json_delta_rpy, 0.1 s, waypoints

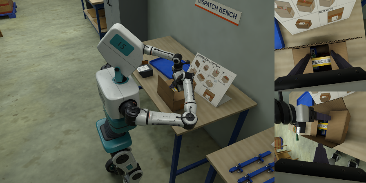R 462 25 1088, 0 64 -77, 0 -77 -64, 0. L 601 113 1001, 17 -3 -98, 0 -100 3, 95. Base. Camera -224 -1026 2074, 28 72 -64, 92 -39 -3

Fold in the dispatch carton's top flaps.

{"right": {"position": {"x": 0.4, "y": 0.7, "z": -10.3}, "rotation": {"roll": -0.2, "pitch": 0.3, "yaw": -0.1}, "grip": 0.01}, "left": {"position": {"x": -0.5, "y": 0.8, "z": -22.1}, "rotation": {"roll": 1.6, "pitch": 0.2, "yaw": 0.0}}, "base": {"forward": -0.5, "left": 0.0, "turn_left": 0.0}}
